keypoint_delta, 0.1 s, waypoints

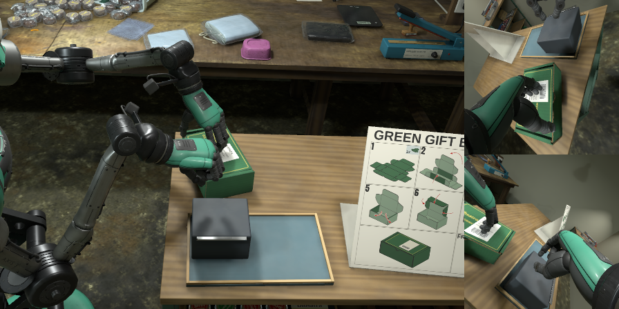R -11 667 725, 30 95 10, 91 -32 28, 5, tips 15 32 124, 16 62 125, 6 44 74, -10 40 66, -21 39 60. L -41 732 922, -10 99 12, -78 -15 61, 79, tips 15 1 125, 20 -95 125, 5 -91 125, -13 -95 121, -28 -96 107. Base. Camera 1639, 4 64 77, 100 -6 0

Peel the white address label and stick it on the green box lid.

R500501501497501498505498501t500499500i500499500m500500499r500500499l500499499 L483506494501499498493500503t500500500i501502500m501500500r500501501l500500500 B500499500
